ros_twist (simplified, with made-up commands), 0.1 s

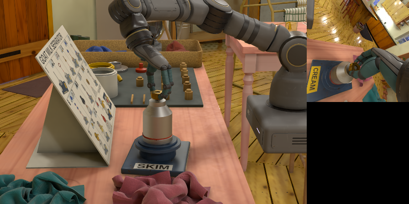R 454 277 994, 1 0 -100, -66 75 -1, 25, tips 13 21 105, 18 58 105, 3 58 105. Base. Camera 461 1432 1343, 0 -95 -31, -100 0 0

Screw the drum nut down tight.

twist: {linear: {x: 0.003, y: 0.004, z: 0.003}, angular: {x: 0.02, y: -0.03, z: -2.05}}
gripper: {position: 0.010}
thumb: {thumb_x: 0.000, thumb_y: -0.010, thumb_z: 0.000}
index: {index_x: -0.005, index_y: 0.015, index_z: 0.004}
middle: {middle_x: 0.000, middle_y: 0.000, middle_z: 0.000}
cmd_vel: {linear: {x: 0.000, y: 0.000}, angular: {z: 0.00}}
